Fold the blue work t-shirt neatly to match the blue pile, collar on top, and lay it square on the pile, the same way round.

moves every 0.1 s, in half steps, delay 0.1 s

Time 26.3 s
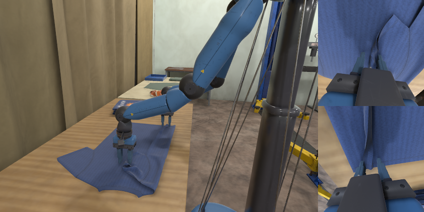C517 R519633570501600500402501517036e586546537 L469633456500600500598500483036e537538436

B510500502
R497500499 B516499503
R496502500500500500500 B521499504
B526499506
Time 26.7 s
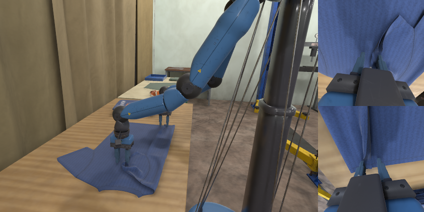C517 R514633571501600501401500517036e582546538 L465633457500600500599500483036e534538437

B530499506
B532498507
B533499507
B532499507
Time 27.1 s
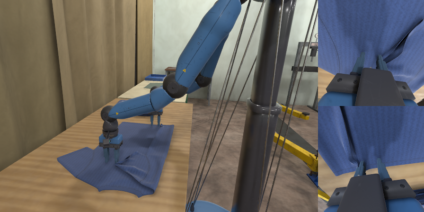C517 R499633573501600500401501515036e568546541 L452633457500600500599500485036e522538439

B530499506
B528499506
B524499505
B519499504
